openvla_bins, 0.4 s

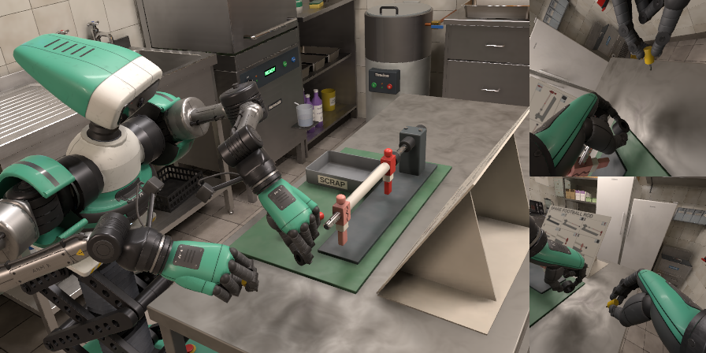R -34 167 844, 53 54 66, 82 -12 -56, 6, tips 16 36 124, 24 57 126, 6 57 125, -10 43 56, -22 42 51. L 65 139 956, 32 77 55, -54 -33 78, 12, tips 15 -28 124, 15 -66 125, 6 -44 64, -10 -42 57, -22 -41 51. Base. Camera 647, -10 -88 -46

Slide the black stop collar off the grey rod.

128 128 128 128 128 128 0 128 128 128 128 128 128 128 128 128 128 128 128 128 128 128 123 162 144 133 161 145 0 128 129 128 128 127 128 128 127 127 128 128 128 128 127 128 128 128 128
